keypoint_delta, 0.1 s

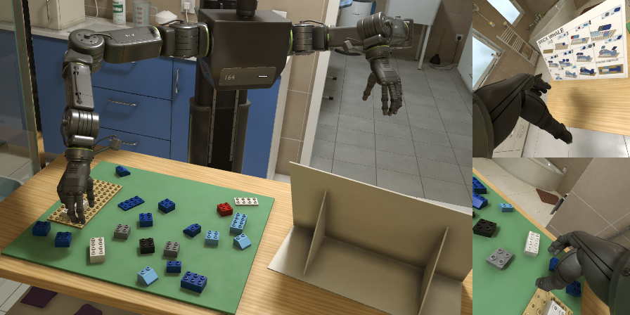R -289 666 922, 15 99 -1, -12 1 -99, 53, tips 13 6 104, 20 72 105, 5 72 105, -9 33 55, -18 32 50. L 411 439 1183, 0 100 0, -35 0 93, 81, tips 13 10 103, 18 -89 104, 3 -90 105, -11 -90 102, -24 -88 86. Base. Camera 742, 4 47 88, 100 -9 0

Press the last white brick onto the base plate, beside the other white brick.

R512500487528499469480497494t500500500i500500500m500500500r500500500l500500500 L500500500500500500500500500
